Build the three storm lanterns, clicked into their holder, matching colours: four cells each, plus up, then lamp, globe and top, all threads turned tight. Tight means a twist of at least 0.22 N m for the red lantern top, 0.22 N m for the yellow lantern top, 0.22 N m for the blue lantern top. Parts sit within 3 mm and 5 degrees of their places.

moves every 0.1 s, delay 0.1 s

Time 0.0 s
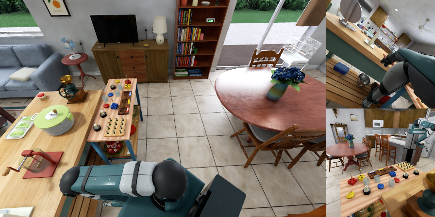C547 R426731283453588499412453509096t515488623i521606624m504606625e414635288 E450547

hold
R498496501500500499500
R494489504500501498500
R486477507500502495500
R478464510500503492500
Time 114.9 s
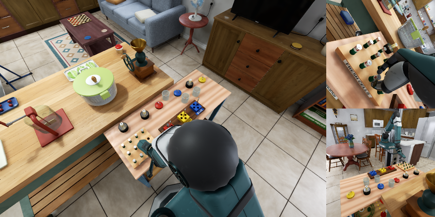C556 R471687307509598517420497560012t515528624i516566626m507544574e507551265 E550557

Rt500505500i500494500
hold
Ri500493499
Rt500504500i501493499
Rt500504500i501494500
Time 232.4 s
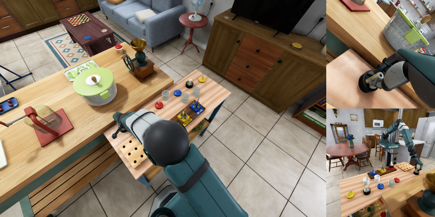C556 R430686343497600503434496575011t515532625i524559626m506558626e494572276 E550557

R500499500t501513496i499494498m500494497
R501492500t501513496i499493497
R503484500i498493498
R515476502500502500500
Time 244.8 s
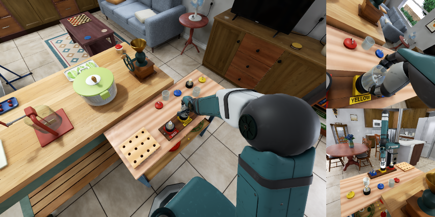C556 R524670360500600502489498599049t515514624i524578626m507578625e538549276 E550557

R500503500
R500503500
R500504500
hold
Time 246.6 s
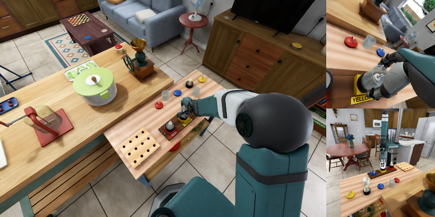C556 R524673360500600502489498599066t515506624i524587626m507587625e537551278 E550557

hold
R500496500t500498500i500502500m500502500
R500490500
R500482500
R499474501500499500500
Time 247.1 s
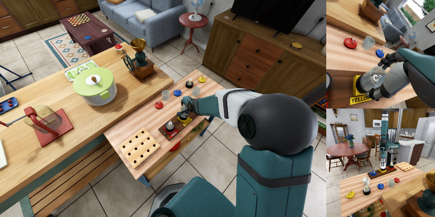C556 R524670360500600502489498599069t515505624i524589626m507588625e538550277 E550557

R496475507
R491481515500499500500
R485491525500498500500
R479503535500497500500
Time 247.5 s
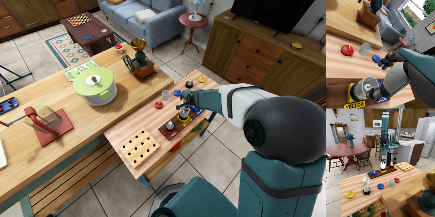C556 R521660365500600502488498599069t515505624i524589626m507589625e537546273 E550557

R474514541500496500500
R472521544500496500500
R472524545500496500500
R472525544501497500500
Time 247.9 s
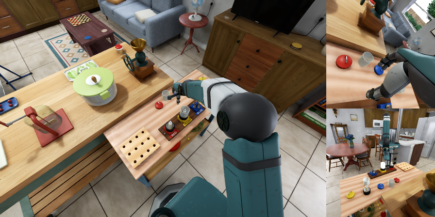C556 R510667383500600501482499598069t515505624i524589626m507589625e533558284 E550557

R473524542501497501500
R475522540
R480518532501498500500
R487512521
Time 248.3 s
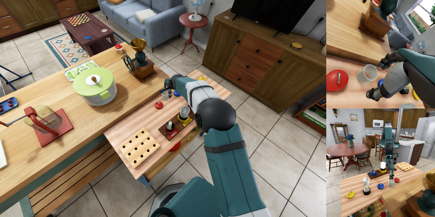C556 R499677401500600500478500598069t515505624i524589626m507589625e527579296 E550557

R493506511
hold
hold
R500500500501500500500
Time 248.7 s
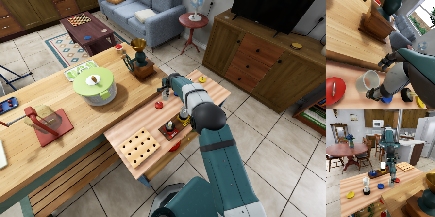C556 R497679405500600501477499597069t515505624i524589626m507589625e525589300 E550557

hold
hold
R500505499
R499510499
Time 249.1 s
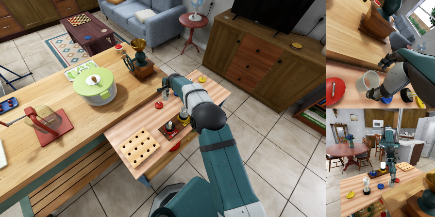C556 R497679405500600502477498597069t515505624i524589626m507589625e525588300 E550557

R499516499
R500519500
R500517500
R501513499
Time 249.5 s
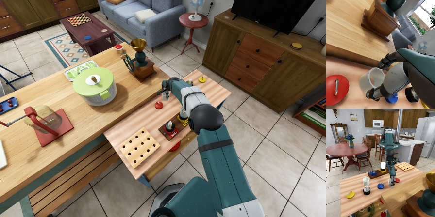C556 R496687405500600502477498597069t515505624i524589626m507589625e525592301 E550557

R500507499
R500502500
hold
hold
Rt500505500i500496500m500495500
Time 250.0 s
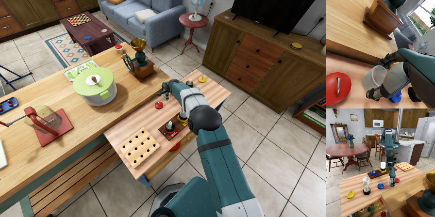C556 R496689405500600502477498597069t515505624i524589626m507589625e525595301 E550557

hold
Rm500495500
Rt500504500i500496500m500495500
Rt500504500i500496500m500495500
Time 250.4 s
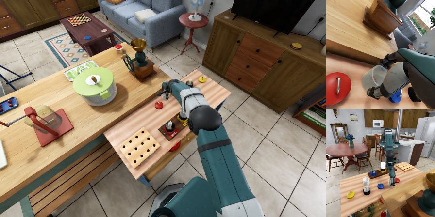C556 R496689405500600502477498597059t515510624i524584626m507583625e525595301 E550557

Rt500504500i500496500m500495500
Rt500504500i500495500m500495500
Rt500504500i500495500m500495500
Rt500499500i500495500m500500499
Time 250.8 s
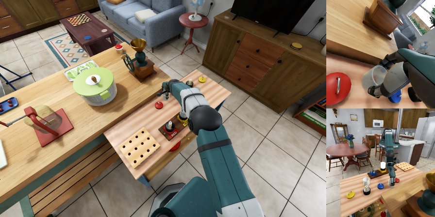C556 R496689405500600502477498597051t515513625i524579626m507578626e525595301 E550557

Ri500494500
Rt500503500i500499500m500497500
Rt501509499i499498499m500495499
Rt501514499i499497499m500494499
Ri499496499
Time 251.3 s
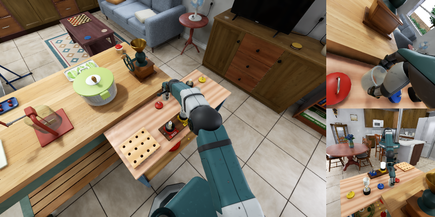C556 R496689405500600502477498597050t515512624i524577626m507577625e525595301 E550557

R500499500i500495499m500494499
R500493499i500494499
R501485497
R501475488
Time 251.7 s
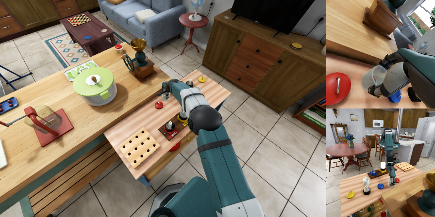C556 R496688405500600502477498597049t515513625i524577625m507577625e525594301 E550557

R502468477500499500500
R503466464
R504466455
R504466451499499500500
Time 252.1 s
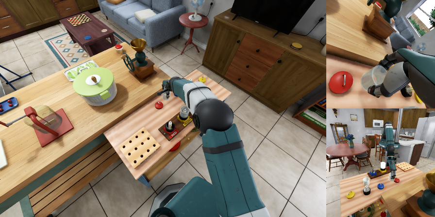C556 R497676395500600502476498597049t515513625i524576625m507577625e526576295 E550557

R504467451499498500500
R504467451
R504467450499498500500
R504467450
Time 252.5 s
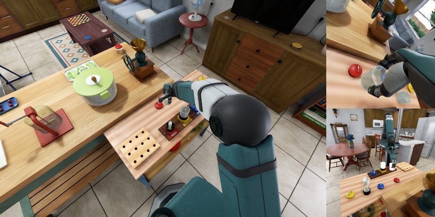C556 R499659372499600503474497597049t515513625i524576625m507577625e529549275 E550557

R504468450499498500500
R503470452
R503474456499498500500
R503485465
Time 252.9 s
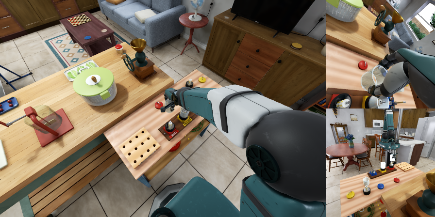C556 R501647353499600503472497596049t515513625i524576625m507577625e532539260 E550557

R502499474
R500517484498499500500
R500530492
R500533497
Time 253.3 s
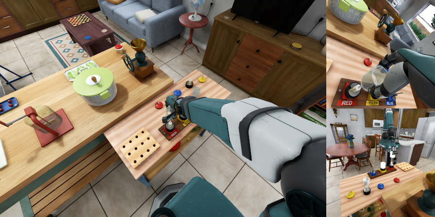C556 R502647341499600502471498596049t515513625i524576625m507577625e534535252 E550557

R500531499
R500530500
R500529500
R500524500
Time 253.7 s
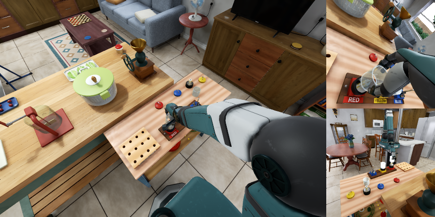C556 R502661340499600501470499595049t515513625i524576625m507577625e531539261 E550557

R501517499
R501508499
hold
R500500500
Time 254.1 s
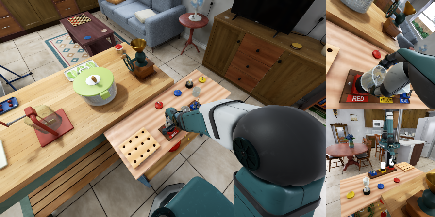C556 R502669340499600501470499595049t515513625i524576625m507577625e529543267 E550557

hold
R500500500
R500501501501498499500
R500503501501497498500
R500504501500497498500
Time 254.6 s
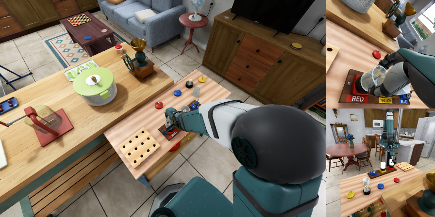C556 R502669340500600502469498595049t515513625i524576625m507577625e529543267 E550557

R499504501500497498500
R499504501
R500504500
R501504500
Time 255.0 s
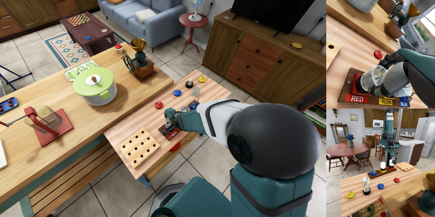C556 R502671341503600502466499594049t515513625i524576625m507577625e528545269 E550557

R501504500
R500502500
hold
hold
R500501500t500506499i499498500m500497499
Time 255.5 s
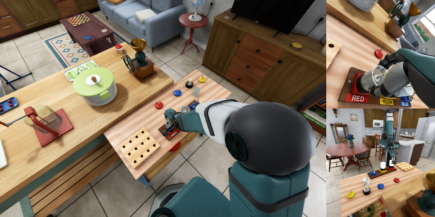C556 R502672341503600502466499594049t515513624i524577625m507577625e528545269 E550557

Rt499500500i500499500m500499500
Rt500498500i500502500m500502500
R500500499t500496500i500504500m500504500
R500494499t500493500i500510500m500510500
R500485500t500494500
R500477502t500498500m500505500
R499473505
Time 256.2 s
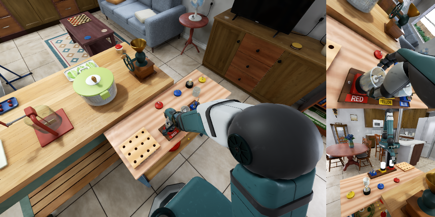C556 R502670341503600502466499594065t515506624i524585625m507586625e529544267 E550557

R495477513
R491485523t500497500i500503500m500503500
R487498536500501501500
R484509546m500503500
